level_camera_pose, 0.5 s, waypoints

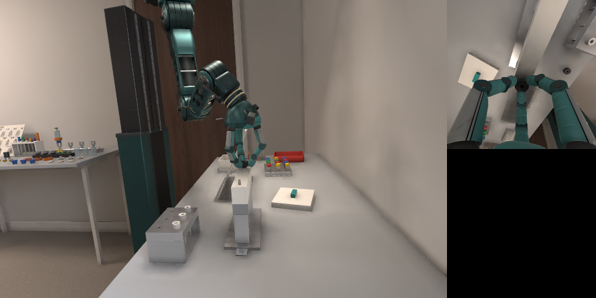R 45 158 662, -1 100 0, -94 -1 35, 20, tips 0 -18 152, 16 9 152, -16 9 152. Base. Camera 317, -1 18 98, 100 7 0
R511539415499600500406499535020t500500500i500500500m500500500 B500500500

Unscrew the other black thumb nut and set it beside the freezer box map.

R511538416500600500404500472004t500511496i486492493m511494495
